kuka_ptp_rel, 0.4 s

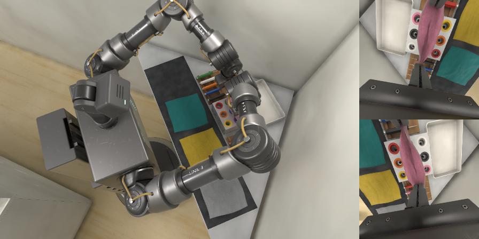R joints 121 7 -117 96 -64 20 88, 549 -75 1010, 14 0 -99, 99 0 14, 2. L joints 119 5 -114 94 -66 19 88, 549 59 1009, 14 0 -99, -99 0 -14, 3. Torso joints 693. Base. Camera 199 -353 1969, 9 35 -93, 92 -38 -6

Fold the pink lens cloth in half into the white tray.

R: PTP_REL {A1 -1.74, A2 -1.84, A3 -3.81, A4 -9.53, A5 2.53, A6 -4.12, A7 -6.22}
R: GRIP(3.5)
L: PTP_REL {A1 -2.65, A2 -2.77, A3 -2.39, A4 -11.75, A5 1.31, A6 -3.82, A7 -8.14}
L: GRIP(3.7)
